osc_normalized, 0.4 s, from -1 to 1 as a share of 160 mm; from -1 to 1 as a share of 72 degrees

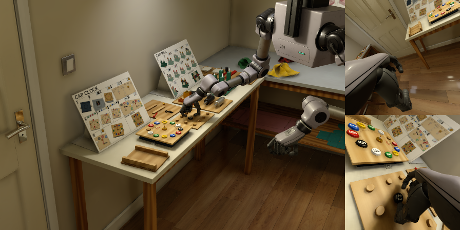R 359 -427 25, 0 0 -100, 87 -49 0, 23, tips 15 20 109, 23 72 110, 5 44 74, -11 40 66, -27 38 59. L 420 330 173, 0 0 -100, -87 50 0, 28, tips 16 -17 109, 24 -76 110, 5 -43 74, -11 -40 65, -27 -38 59. Base. Camera 1546 1363 1037, -47 -78 -42, -86 51 0

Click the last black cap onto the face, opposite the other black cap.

[-0.004, 0.003, -0.057, -0.001, 0.000, -0.007, 0.52, 0.000, 0.000, 0.000, 0.000, 0.000, 0.000, 0.000, 0.000, 0.000, 0.000, 0.000, 0.000, 0.000, 0.000, 0.000, 0.000, 0.000, 0.000, 0.000, 0.000, 0.000, 0.43, 0.000, 0.000, 0.000, 0.000, 0.000, 0.000, 0.000, 0.000, 0.000, 0.000, 0.000, 0.000, 0.000, 0.000, 0.000, 0.000, 0.000, 0.000]
